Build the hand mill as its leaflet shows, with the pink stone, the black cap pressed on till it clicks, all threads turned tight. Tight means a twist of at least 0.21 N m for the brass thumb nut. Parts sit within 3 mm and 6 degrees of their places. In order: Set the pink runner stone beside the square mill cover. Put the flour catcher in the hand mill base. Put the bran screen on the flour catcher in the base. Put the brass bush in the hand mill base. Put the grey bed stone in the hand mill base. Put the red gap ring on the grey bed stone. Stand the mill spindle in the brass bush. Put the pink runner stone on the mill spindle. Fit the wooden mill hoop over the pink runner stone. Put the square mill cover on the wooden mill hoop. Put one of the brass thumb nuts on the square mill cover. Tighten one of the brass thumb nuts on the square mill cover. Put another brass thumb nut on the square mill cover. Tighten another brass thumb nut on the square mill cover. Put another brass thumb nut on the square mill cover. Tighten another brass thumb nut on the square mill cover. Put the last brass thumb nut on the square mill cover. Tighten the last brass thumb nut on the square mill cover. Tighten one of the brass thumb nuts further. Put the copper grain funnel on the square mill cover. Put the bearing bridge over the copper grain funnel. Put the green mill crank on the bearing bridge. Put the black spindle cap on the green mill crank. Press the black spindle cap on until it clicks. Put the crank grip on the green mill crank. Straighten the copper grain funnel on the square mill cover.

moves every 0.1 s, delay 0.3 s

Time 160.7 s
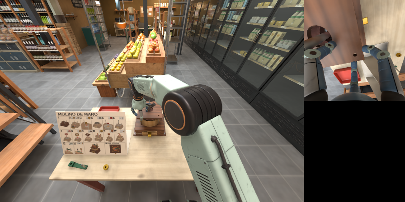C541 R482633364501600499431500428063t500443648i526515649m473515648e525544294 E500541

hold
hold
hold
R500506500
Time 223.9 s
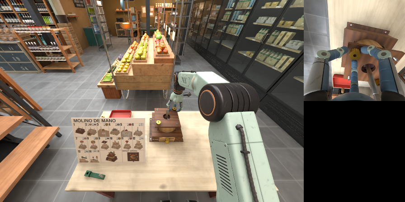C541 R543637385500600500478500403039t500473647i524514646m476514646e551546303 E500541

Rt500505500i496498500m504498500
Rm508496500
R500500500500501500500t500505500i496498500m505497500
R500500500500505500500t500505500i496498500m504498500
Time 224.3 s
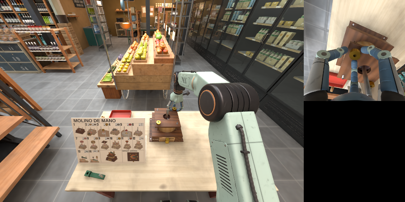C541 R543637385500600500487500401039t500473647i524514646m476514646e551546303 E500541

R500500500500523500500i496498500m499500500
R500500500500543500500t500501500i499500500m501500500
R500500500500552500500t500509496i488493494m512493494
R500500500500555500500t500519489i476487485m524486485
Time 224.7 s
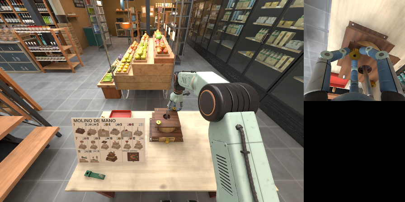C541 R543637385500600500479500402027t500480647i519511647m481511646e551546303 E500541

R499500500500555500500t500524486i469484478m529483479
R499500500500556500500t500522487i470486480m527484481
R499499500500555500500t500522487i469486479m528482480
R499499500500556500500t500523486i468486478m529481479
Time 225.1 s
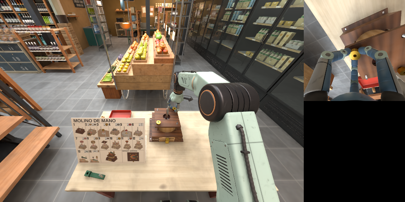C541 R543637385500600500416500446023t500482645i519509646m484510645e551546302 E500541

R499499501500556500500t500524486i467486477m529481478
R499499501500555500500
R499499501501555500500
R499499501501555500500
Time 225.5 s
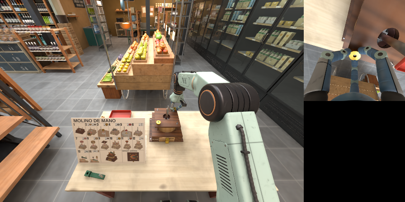C541 R543637384500600500403500526022t500482645i518508645m484510645e551546303 E500541

R499499502500555501500i467487478
R499499502500556501500
R499499502501556500500
R499499502501555500500
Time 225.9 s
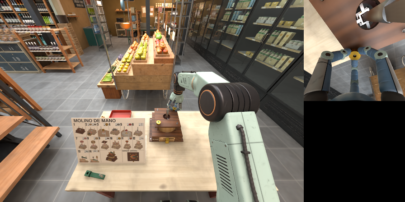C541 R543637384501600500454501589022t500482645i518508645m484510645e551546302 E500541

R500499502501556500500i468488479
R500499502500556500500
R500499502500556501500
R501499502501555500500
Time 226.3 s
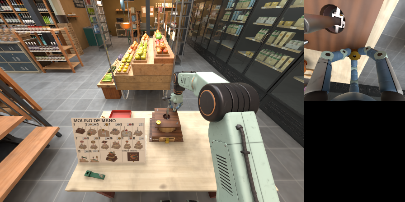C541 R543637384500600500535500594021t500482645i517508645m483509645e551546303 E500541

R501499501501555500500t500523487i471487480m530483479
R501499501501556500500
R501499501500555500500
R501499500500555500500
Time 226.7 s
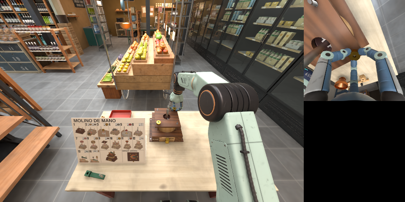C541 R543637385500600499593500536022t500482645i516510645m482509645e551546303 E500541

R501499500501555500500
R500499500501555500500m531484479
R500499500500556500500
R500499500500552500500
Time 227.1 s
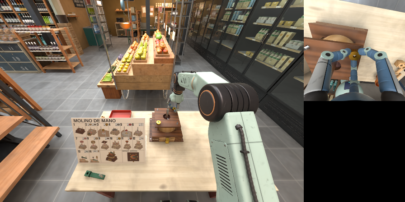C541 R543637385500600500589500455022t500482645i516510645m482508645e551546303 E500541

R500499500500532500500
R500499500500511500500
Rt500520489i474488483m528486482
Rt500514493i480492489m522489488
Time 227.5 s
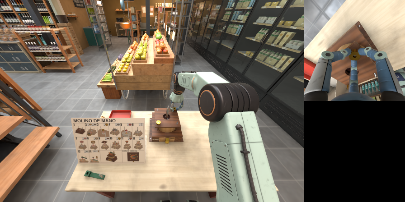C541 R543637385500600500538500407022t500483645i516510645m482509645e551546302 E500541

hold
Rm522489487
R499499499i479491488
hold
Rt500516492i478490487m524488486
Rt500518490i475489484m527487483
Rt500521488i472487482m529485480
Rt500522488i471486481m530485479
Rt500511495i484493492m517492492
Rt500499500i500500501m500500501
R500498500500499500500t500498500i502501500m498501500
Rt500496500i503502500m497502500
R500500500500487500500t500494500i504503499m495503499
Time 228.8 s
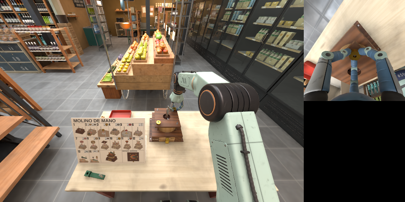C541 R543637385500600500529500404022t500482645i517510646m482509646e551546302 E500541

R500500499500467500500t500493501i505503500m495503500
R500500500500452500500i503502500m497502500
R500500500500447500500m499501501
R500500500500446500500
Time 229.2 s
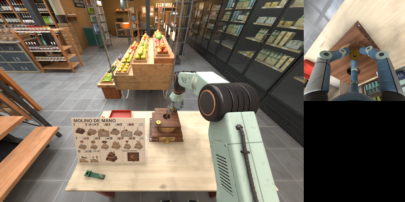C541 R543637385500600500537500407030t500478646i520512646m479511646e551546303 E500541

R500500500500446500500
R500500500500445500500
R500500500500446500500i501500501
R500500500500447500500
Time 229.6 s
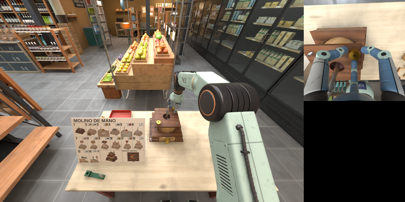C541 R543637385500600500591500458038t500473647i523514646m476513647e551546303 E500541

R500500500500446500500
R500500500500445500500
R500500500500446500500
R500500500500446500500
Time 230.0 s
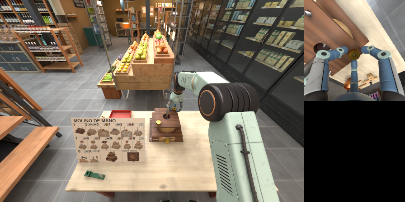C541 R543637385500600500593500538039t500473647i524514647m476513647e551546303 E500541

R500500500500446500500
R500500500500446500500
R500500500500446500500
R500500500500446500500
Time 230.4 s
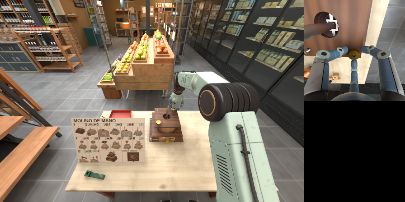C541 R543637385500600500534500594039t500473647i524514647m476513647e551546302 E500541

R500500500500446500500
R500500500500446499500
R500500500500445499500
R500500500500445500500
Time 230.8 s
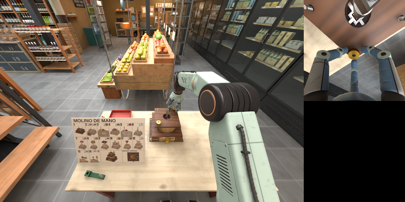C541 R543637385500600500455500589039t500473647i524514647m476513647e551546302 E500541

R500500500500446500500
R500500500500445500500
R500500500500445500500
R500500500500446500500
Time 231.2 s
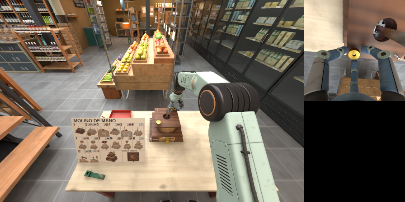C541 R543637385500600500404500528039t500473647i524514647m476513647e551546302 E500541

R500500500500446500500
R500500500500445499500
R500500500500446499500
R500500500500458500500
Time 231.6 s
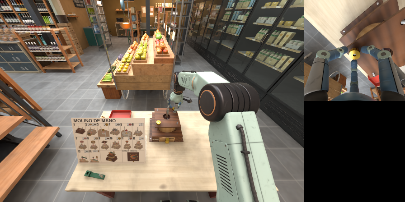C541 R543637385500600500414500449039t500473647i524514647m476513647e551546302 E500541

R500500500500480500500
R500500500500495500500
R500500500
hold
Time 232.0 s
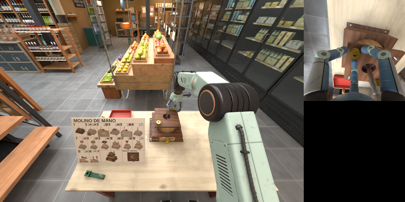C541 R543637385500600499473500404039t500473647i524514647m476513647e551546303 E500541

Rt500512500i489494500m511494500
Rt500505499i494496498m506497498
R500500500500501500500t500515493i480489490m519489490
Rt500503499i495497498m504498498
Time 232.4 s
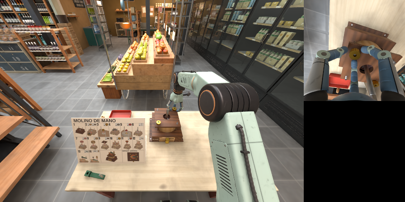C541 R543637385500600499477500403039t500473647i524514647m476513647e551546303 E500541

R500499500501513500500t500515494i481489490m518490491
R500499500501533500500t500526487i468482478m531483479
R500500500500546500500t500532480i461478468m537479469
R500499500500551501500
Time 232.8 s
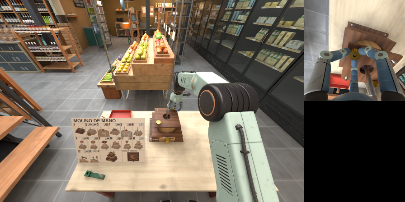C541 R543637385500600500474500403024t500480646i518510646m483510646e551546303 E500541

R500499500500552501500m536480470
R500499500500554500500
R499499500500553500500i461478468
R499499500500553500500
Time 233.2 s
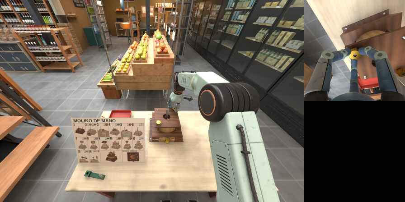C541 R543637385500600500419500442021t500482645i518510646m484508645e551546302 E500541

R499499500500553501500
R499499500500553501500
R499499500500553500500
R498499500500553500500
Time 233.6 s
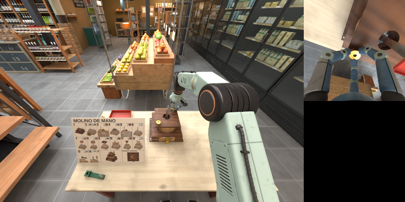C541 R543637385500600500402500518021t500482646i518509646m485508645e551546303 E500541

R498499501501548500500
R498499501501539500500
R498499501501534500500i462479468m536482471
R498499501500533501500
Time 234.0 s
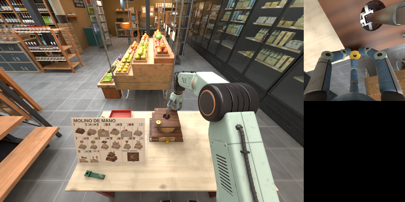C541 R543637384500600499444501583021t500482646i517509646m484508645e551546303 E500541

R499499501500532501500
R499499502501532500500
R498499502501532500500
R498499502500532500500
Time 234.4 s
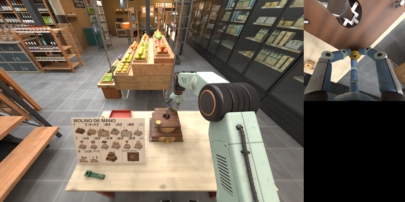C541 R543637384500600499493501600021t500482646i517510646m484508645e551546303 E500541

R499499502500524500500
R499499502501512500500
hold
hold
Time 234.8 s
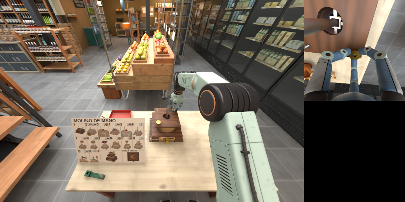C541 R543637384500600499539501592021t500482646i517509646m484508645e551546303 E500541

R499499502500513500500
R499499502500527500500
R499499503501531500500
R499499503501531500500
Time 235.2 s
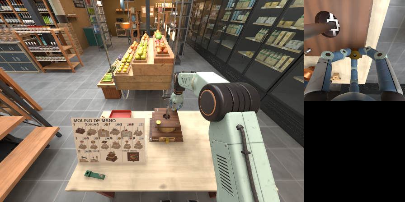C541 R543637384500600500547500588021t500482645i517509646m484508645e551546302 E500541

R499499503501532500500
R500499503500533500500
R500499503500533500500
R500499503501530500500i459482468m534478471
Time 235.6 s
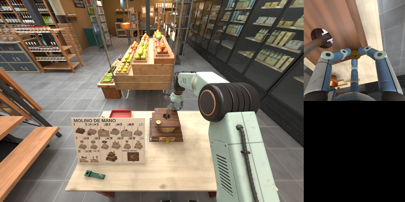C541 R543637384500600499581500559021t500482646i518509646m485509645e551546303 E500541

R500499502501519500500
Ri460488470m533473470
Ri459490470m531471470
hold
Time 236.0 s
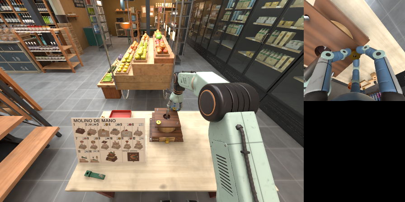C541 R543637384500600500599500517021t500483645i518503645m487515645e551546302 E500541

R501499501500501500500t501529481i458491469m530469470
R501499501500512500500
R501499501501524500500t501529481i458492469m530468470
R501499501501530500500t501529481i458494470
R501498500500532500500t501529481i457496470m528465469
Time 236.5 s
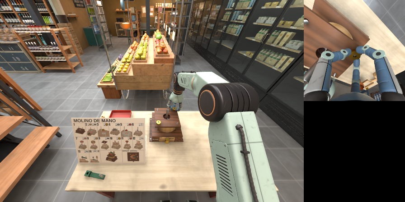C541 R543637384500600499599500514021t500483645i518503645m487515645e551546303 E500541

R501498500500531500500
R501498500500529500500t501529481i456498470m526462469
R501498500501519500500t501529481i456499470m525460468
Rt501529481i456501470m524459468
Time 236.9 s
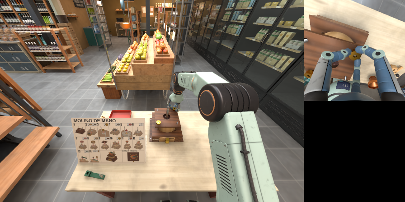C541 R543637385500600499596500473021t500483645i518501645m489517645e551546303 E500541

Rt502529481i456502470m524458467
Rt502529481i456503470m524457467
Rt501523487i462497475m526465472
Rt500508496i486500495m510489494
